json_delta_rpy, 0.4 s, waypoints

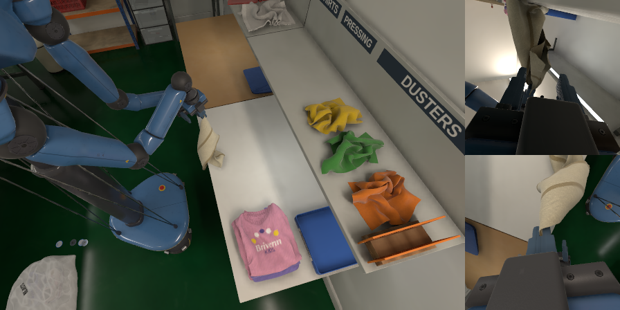R 490 78 232, 22 9 -97, -86 -46 -24, 3. L 442 201 95, 47 -88 4, 88 47 0, 50. Base. Camera 481 -612 1002, 10 50 -86, 97 -24 -3

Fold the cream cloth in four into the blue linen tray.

{"right": {"position": {"x": 0.1, "y": 0.1, "z": -0.1}, "rotation": {"roll": -0.1, "pitch": 0.1, "yaw": 0.0}, "grip": 0.06}, "left": {"position": {"x": 28.3, "y": -13.3, "z": 12.6}, "rotation": {"roll": 0.6, "pitch": 0.4, "yaw": -10.5}}}
